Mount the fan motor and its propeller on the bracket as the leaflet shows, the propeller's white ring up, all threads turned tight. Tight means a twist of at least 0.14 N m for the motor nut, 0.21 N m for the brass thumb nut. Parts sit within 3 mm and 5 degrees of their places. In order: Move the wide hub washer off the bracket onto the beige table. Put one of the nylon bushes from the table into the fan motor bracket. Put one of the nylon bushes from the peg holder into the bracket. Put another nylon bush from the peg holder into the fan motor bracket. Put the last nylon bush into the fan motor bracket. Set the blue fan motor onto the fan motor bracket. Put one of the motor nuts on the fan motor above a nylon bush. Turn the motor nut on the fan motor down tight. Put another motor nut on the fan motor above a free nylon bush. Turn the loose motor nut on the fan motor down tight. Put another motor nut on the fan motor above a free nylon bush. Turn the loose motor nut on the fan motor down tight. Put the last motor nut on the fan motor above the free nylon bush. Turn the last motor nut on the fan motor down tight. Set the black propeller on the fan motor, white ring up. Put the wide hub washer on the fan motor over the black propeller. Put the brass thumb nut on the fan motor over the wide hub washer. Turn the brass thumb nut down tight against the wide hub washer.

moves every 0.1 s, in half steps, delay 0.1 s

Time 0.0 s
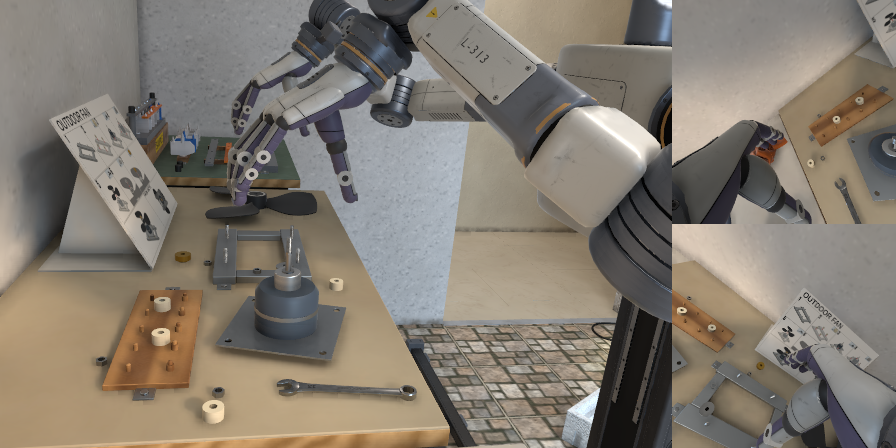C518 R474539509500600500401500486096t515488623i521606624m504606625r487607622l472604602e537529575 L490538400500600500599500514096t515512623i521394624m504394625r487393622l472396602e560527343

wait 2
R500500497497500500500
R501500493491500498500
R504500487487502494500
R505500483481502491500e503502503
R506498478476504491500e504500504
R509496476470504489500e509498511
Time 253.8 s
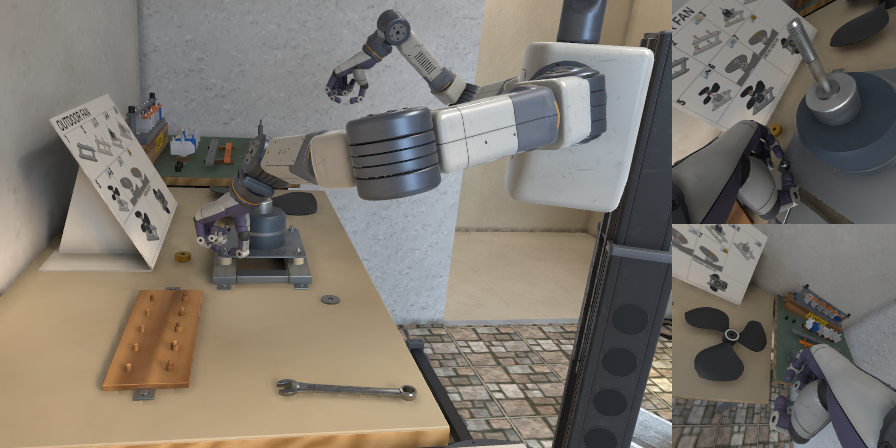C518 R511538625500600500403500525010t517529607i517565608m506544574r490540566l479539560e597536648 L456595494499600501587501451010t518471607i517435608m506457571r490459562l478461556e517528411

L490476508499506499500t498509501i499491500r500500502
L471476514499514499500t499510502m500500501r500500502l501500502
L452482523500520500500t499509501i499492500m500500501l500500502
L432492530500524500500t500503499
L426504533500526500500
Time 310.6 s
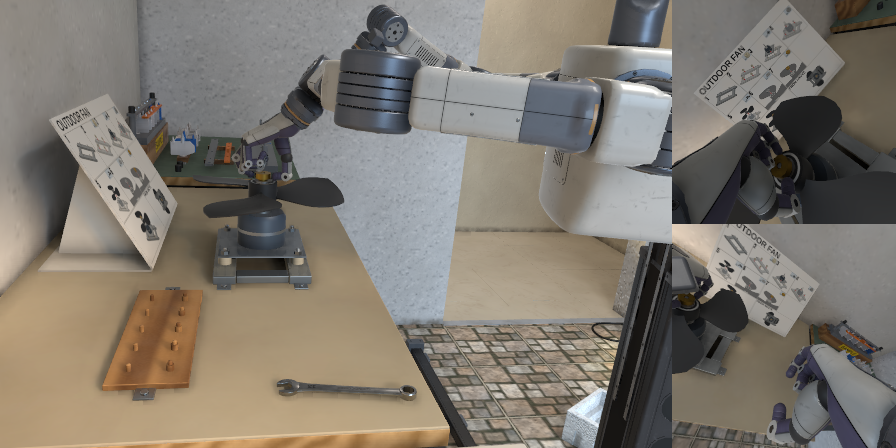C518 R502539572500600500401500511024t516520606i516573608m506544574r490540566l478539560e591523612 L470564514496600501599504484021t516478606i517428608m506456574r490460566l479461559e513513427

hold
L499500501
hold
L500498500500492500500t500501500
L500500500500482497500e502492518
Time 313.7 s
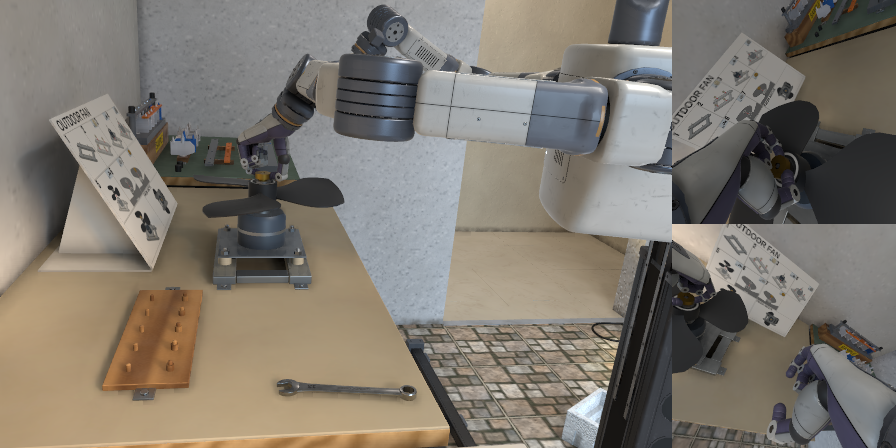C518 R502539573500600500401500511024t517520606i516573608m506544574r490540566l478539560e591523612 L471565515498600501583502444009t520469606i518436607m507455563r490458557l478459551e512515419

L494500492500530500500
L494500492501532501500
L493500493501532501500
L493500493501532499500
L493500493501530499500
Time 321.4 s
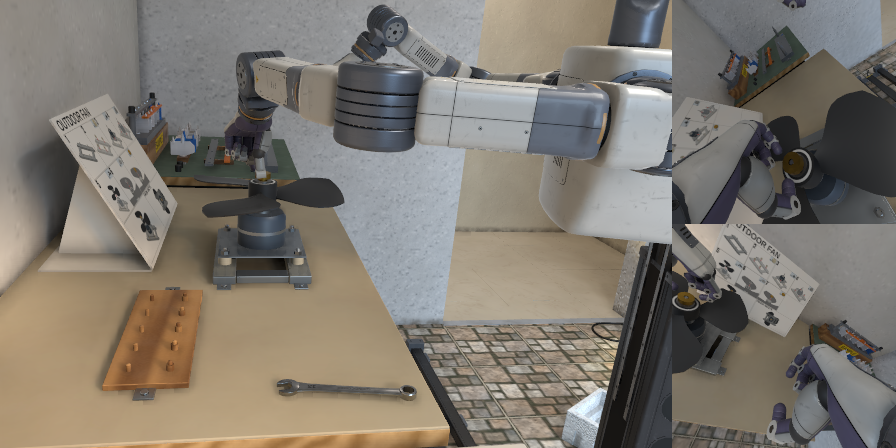C518 R502539573500600500401500511024t517520606i516573608m506544574r490540566l478539560e591524612 L467562514499600502531502405022t516479607i517427608m507456574r490459566l479460559e512516417

L516496504500488500500
L520496505500470500500e501468490
L514496502500444500500
L506500500499424499500e502470504
L501500499500410500500e498506520
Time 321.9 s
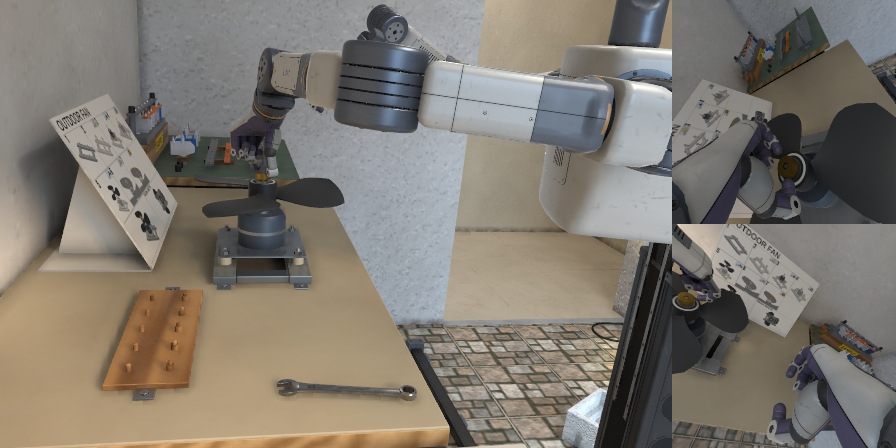C518 R502539572500600500401500511024t517520606i516573608m506544574r490540566l478539560e591523612 L470561514499600501561502421022t516479607i517427608m507456574r490459566l479460559e513510416

L500502500500404500500
L499498501501428501500
hold
hold
hold
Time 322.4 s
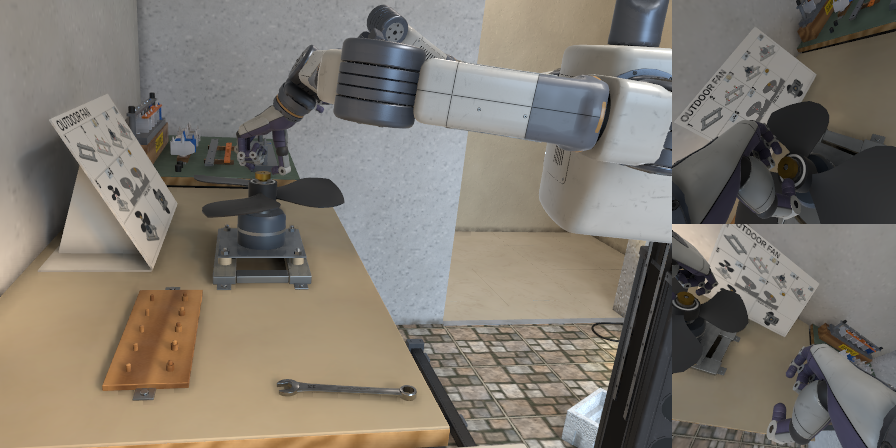C518 R502539573500600500401500511024t516520606i516573608m506544574r490540566l478539560e591523612 L470561514498600501590502457022t516479607i517427608m507456574r490459566l479460559e512510421

hold
L500510500
L500518500
L500522500
L499516499
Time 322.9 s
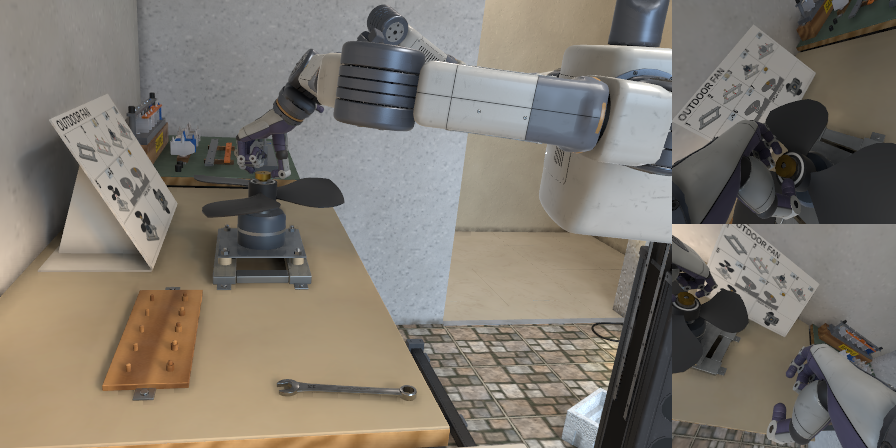C518 R502539573500600500401500511024t517520606i516573608m506544574r490540566l478539560e591523612 L470563514498600501590502457022t516479607i517427608m507456574r490459566l479460559e512511421

hold
hold
L501500501
Lt500498500i500505500
hold
Li501505500
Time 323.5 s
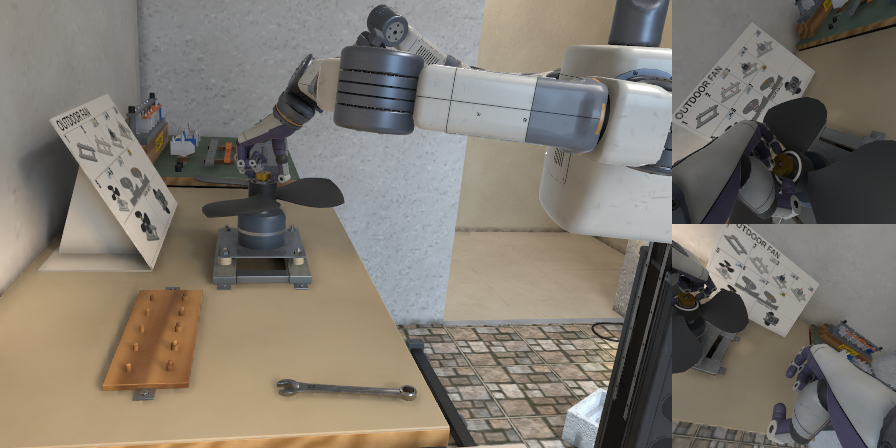C518 R502539573500600500401500511024t516520606i516573608m506544574r490540566l478539560e591523612 L470565514498600501590502457021t516479607i517428608m507456574r490459566l479460559e512512421

Lt501497500i501505500
Lt501496500i501505500
Li500500499
Lt500496500
Lt500498499i501505498
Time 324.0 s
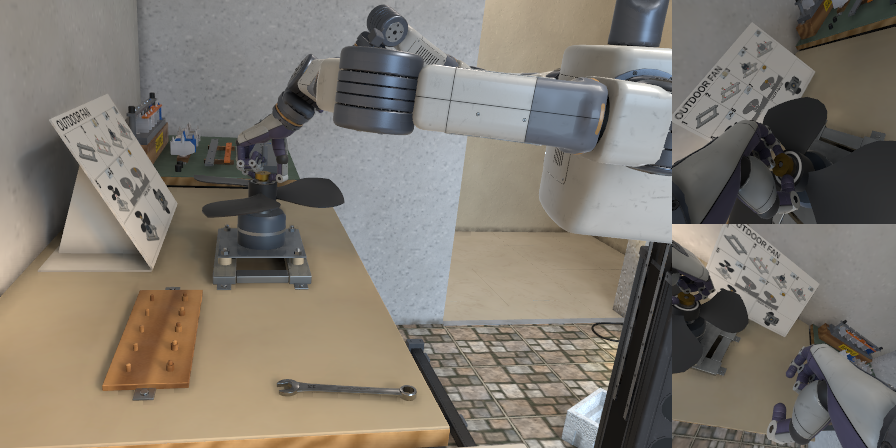C518 R502539573500600500401500511024t517520606i516573608m506544574r490540566l478539560e591523612 L470565514498600501590502457014t517474607i518433608m507456574r490459566l479460559e512512421

Lt501490495i502514494m500500497r500500498l500500498
Lt502482491i504521489r500500497
L500500500500506500500t502479490i504522488m500500497l501500497
L501498499500518500500t502478490m500500497r500500497
L501498499500528500500i504521489m500500497r500500497l501499498
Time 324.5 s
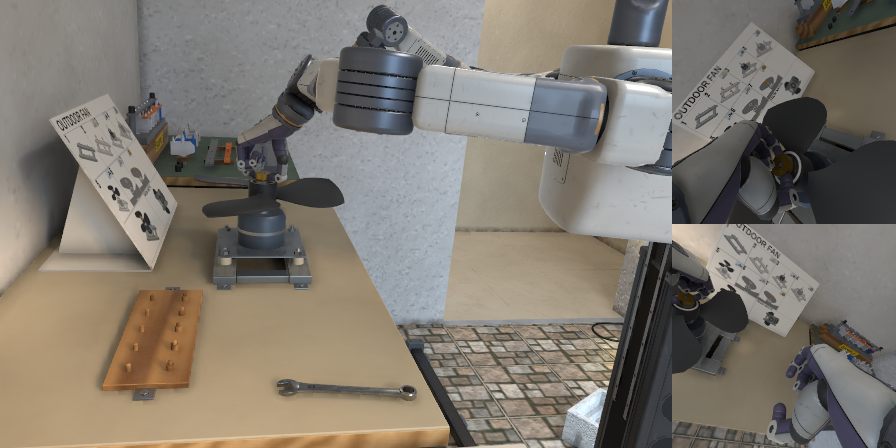C518 R502539573500600500401500511024t517520606i516573608m506544574r490540566l478539560e591523612 L470565514498600501589502455011t517472606i518436607m507456571r490459563l479460557e512513420

L500498500500532500500t502479490m500500497l500500498
L501500501500532500500i504522488m500500497r500500497l500500498
L501500501500532500500
L501500501500528500500m500500497r500500497l500499498e501504487
L501500501501522499500
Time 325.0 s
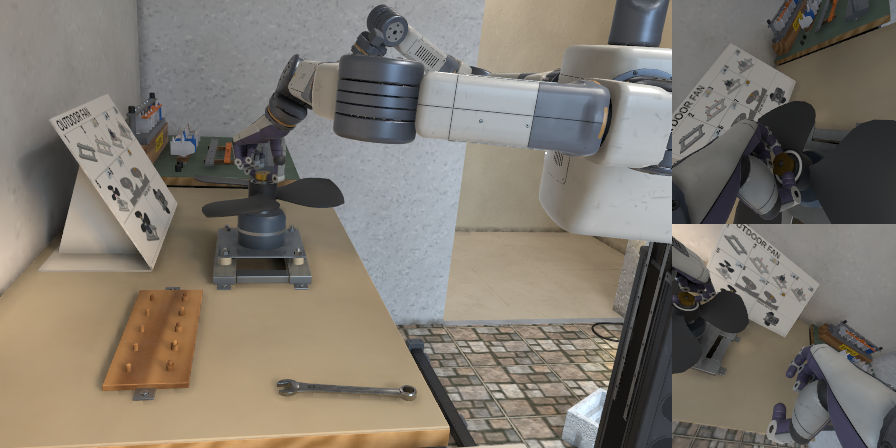C518 R502539572500600500401500511024t517520606i516573608m506544574r490540566l478539560e591523612 L470565514499600501575502433010t521471606i518436608m507456567r491460559l479460554e512515417

L501500501501516499500i505522487m500500497r499499498l500499498
L501500501500512500500
L501500501500512500500
L501500501500512500500t497480489m500499499r500499499l500499499
L501500501500512500500
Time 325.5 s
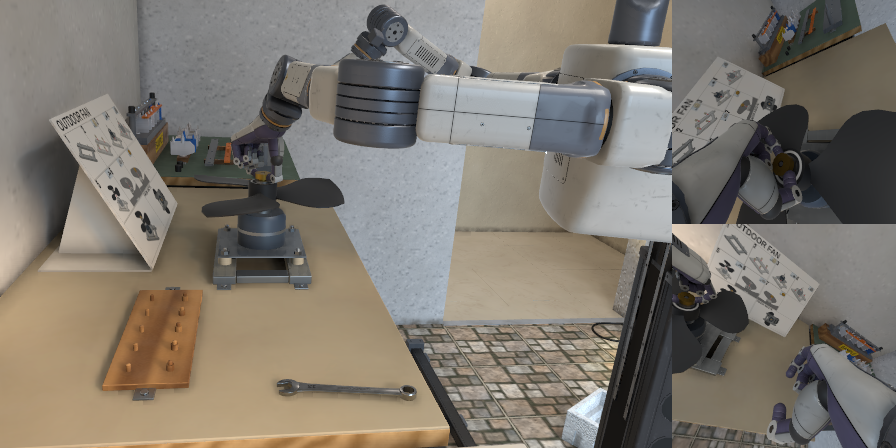C518 R502539572500600500401500511024t517520606i516573608m506544574r490540566l478539560e591523612 L470565514499600502567502426010t522471606i518436608m507456564r490459557l478459552e512515416

L503500500500512500500
L501500501500512500500r500499499
L501500501500512500500
L500500500500500500500
hold
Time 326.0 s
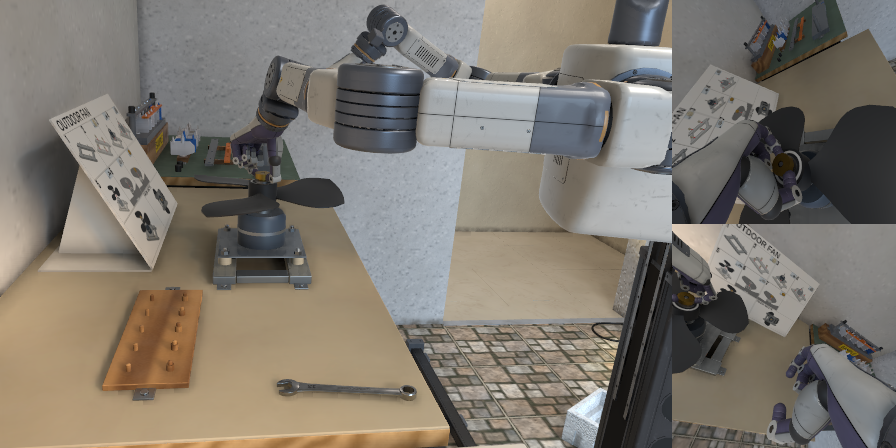C518 R502539572500600500401500511024t517520606i516573608m506544574r490540566l478539560e591523612 L470565514499600502560502420011t522471606i517436608m507455563r490458556l478458551e512517415

hold
Lt496480489i505523486
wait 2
L500500500500506500500
L500500500500514500500
L500500500500520500500
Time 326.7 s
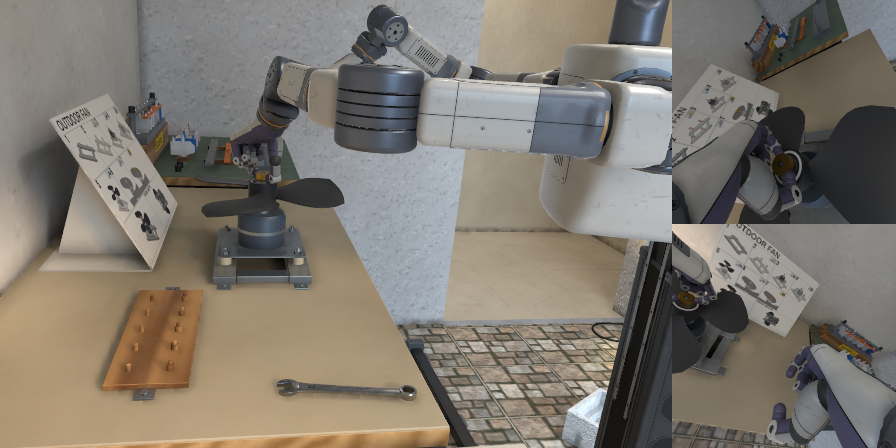C518 R502539573500600500401500511024t516520606i516573608m506544574r490540566l478539560e591523612 L470565514499600502561502420011t521471606i518436608m507455563r490457556l478458551e512517415

L500500500500522500500
L500498500500516500500t495480489
hold
L500500500500504500500
hold
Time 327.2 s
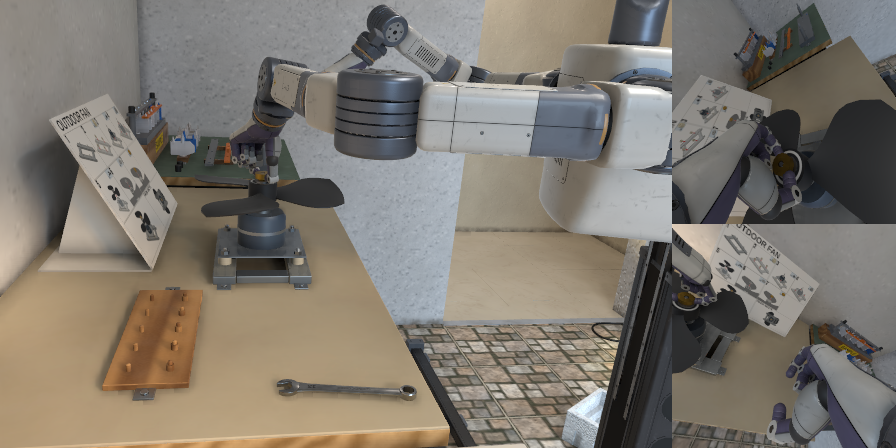C518 R502539573500600500401500511024t516520606i516573608m506544574r490540566l478539560e591523612 L470565514499600502551502414011t521471606i518436608m507455563r490457556l478458551e512518415

hold
Lt497487494i503515493
Lt499498499i500503499
Lt500502500i500499500
Lt499504500i500497500
L501500501t497508500i499493499m500500502r500501501l500501501
Lt495513500i499488498m500501506r500503503l500500503
Lt495509500i499490499m500502507r500502506l500501504
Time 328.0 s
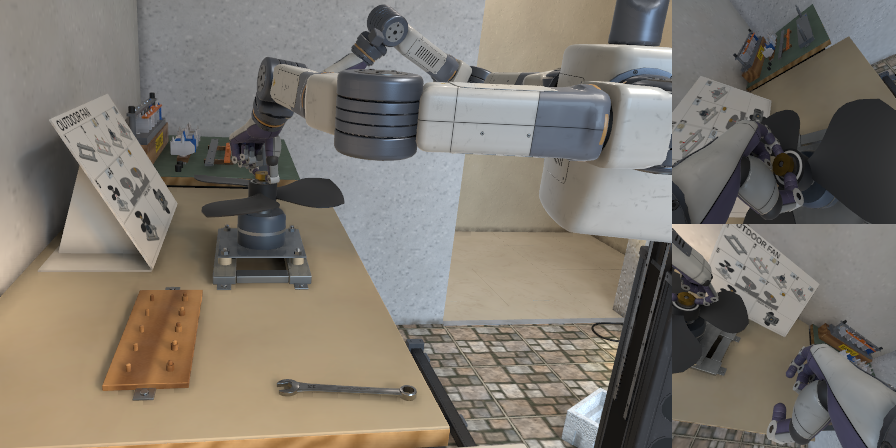C518 R502539573500600500401500511024t517520606i516573608m506544574r490540566l478539560e591523612 L470565514499600502551502414017t521476607i517432608m507455563r490458556l478458551e512518415

Lt497504500i500495500m500501507l501502506
L500496500t499500500i500500501m500500505
L500482497i500501500m500499504r500500502l500501502
L501464493t500499500r500500502l500500502
L501446482500496500500r500500502
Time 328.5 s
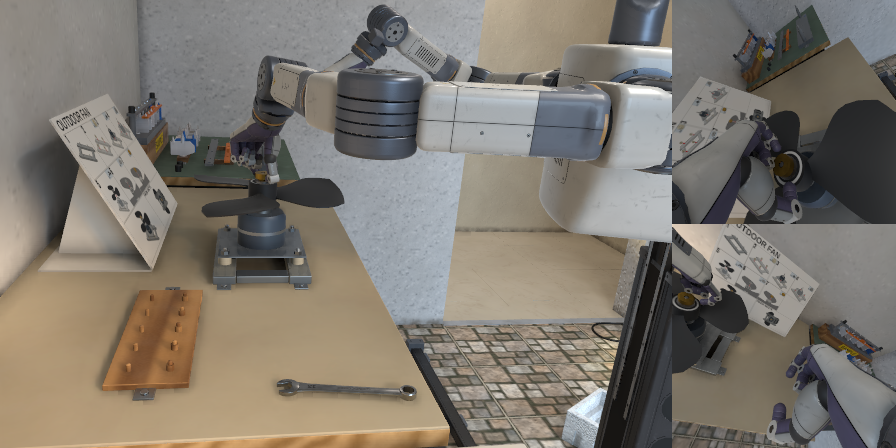C518 R502539573500600500401500511024t517520606i516573608m506544574r490540566l478539560e591523612 L470562514499600502550502414029t517483607i516423608m507456573r490460562l478460558e512517415

L501432469500490500500t499499500r500500502e504458471
L502420450499484499500r500500502e508448459
L504412436499480499500r500500502l501501501e512446448
L507412427499478499500e515450446
L506418419499476499500e520454437
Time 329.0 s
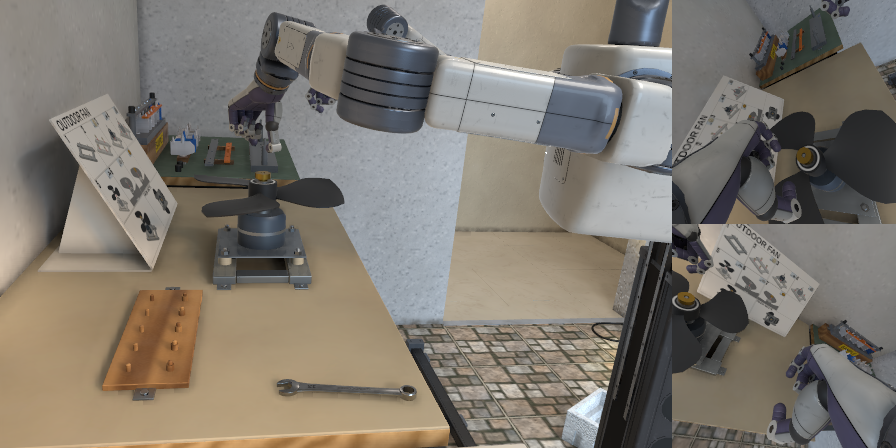C518 R502539573500600500401500511024t516520606i516573608m506544574r490540566l478539560e591523612 L470546505499600502558502419028t516482607i516423607m507456574r490460565l478461559e513508407

L506428408499476499500e525462428
L505448396499476499500e529474421
L508470388499478499500e536488411
L507490385499478499500e538498410
L507500385499478499500e543506412
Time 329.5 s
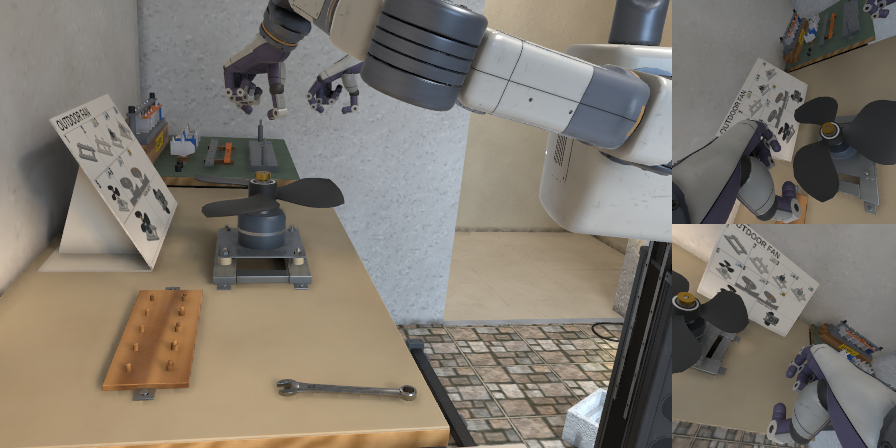C518 R502539573500600500401500511024t517520606i516573608m506544574r490540566l478539560e591523612 L471531482499600501574501432028t516482607i516423607m507456574r490460566l479461560e520500389

L506500392499478499500e542504424
L507500406499482499500
L505500423499486499500
L503500443499490499500
L501500463499492499500
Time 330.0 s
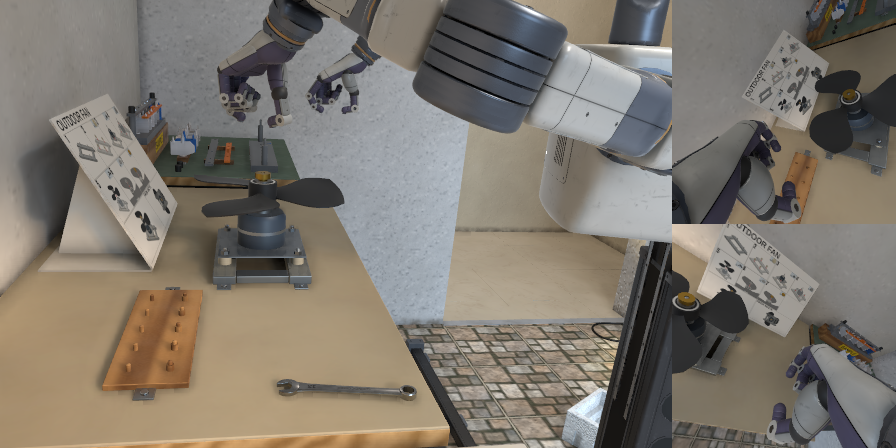C518 R502539572500600500401500511024t517520606i516573608m506544574r490540566l478539560e591523612 L473531455500600500584500446028t516482607i516423607m507456574r490460566l479461560e531502369

L502500483
hold
hold
hold
hold
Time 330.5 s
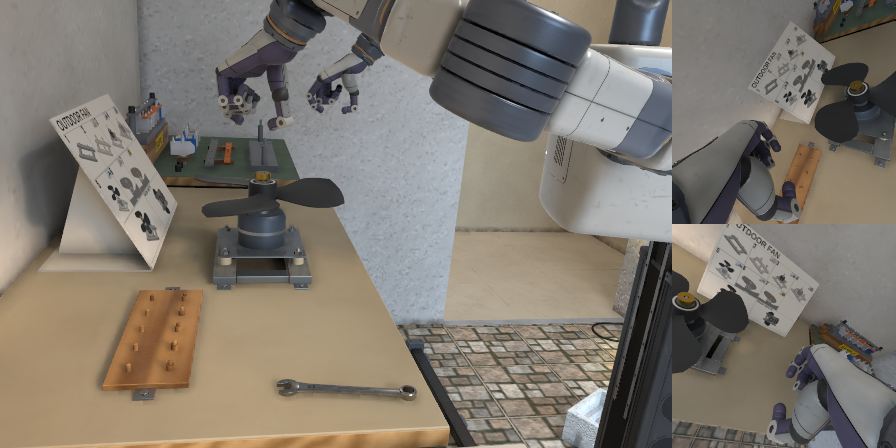C518 R502539573500600500401500511024t517520606i516573608m506544574r490540566l478539560e591523612 L473531452500600500586500449028t516482607i516423607m507456574r490460566l479461560e532502367

hold
hold
hold
hold
hold
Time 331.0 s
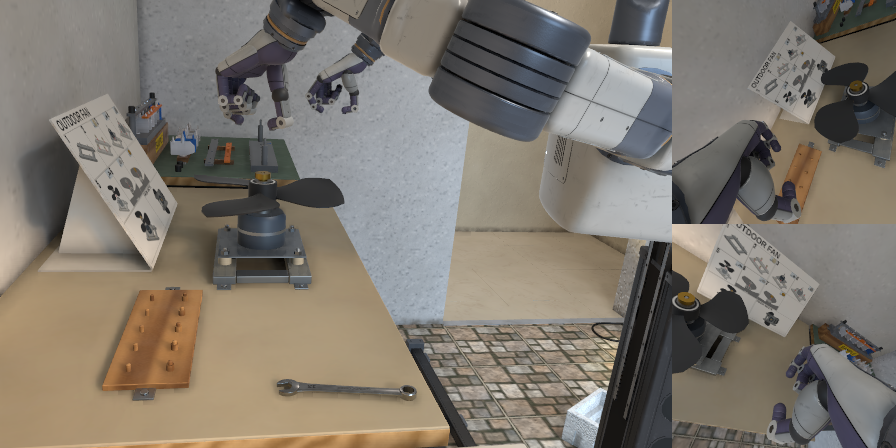C518 R502539573500600500401500511024t517520606i516573608m506544574r490540566l478539560e591523612 L473531452500600500586500448028t516482607i516423607m507456574r490460566l479461560e532502367

done
